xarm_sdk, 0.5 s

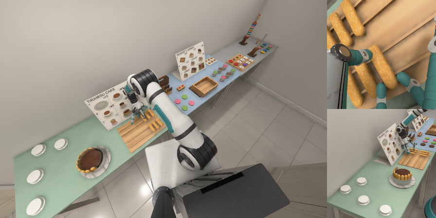R 511 196 46, -50 -18 -85, 80 29 -53, 56, tips 0 -36 146, 111 -36 131, 21 29 146, -21 29 146, -113 -37 129. Base. Camera 9 167 888, 51 -17 -84, -31 -95 0
arm.set_servo_cartesian([510.8, 196.5, 45.5, -148.1, 0.2, 110.1])
arm.set_gripper_position(299)
arm.move_thumb(0.0, -36.1, 146.4)
arm.move_index(111.0, -36.2, 130.9)
arm.move_middle(20.8, 29.0, 146.4)
arm.move_ring(-21.2, 28.7, 146.2)
arm.move_little(-112.7, -36.8, 129.3)
base.move(0.0, 0.0, 0.0)

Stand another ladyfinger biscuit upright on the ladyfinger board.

arm.set_servo_cartesian([512.8, 197.2, 39.8, -148.1, 0.2, 110.1])
arm.set_gripper_position(242)
arm.move_thumb(0.0, -31.2, 144.9)
arm.move_index(107.0, -34.8, 134.4)
arm.move_middle(18.1, 25.0, 145.3)
arm.move_ring(-18.3, 25.6, 145.1)
arm.move_little(-106.8, -34.6, 134.1)
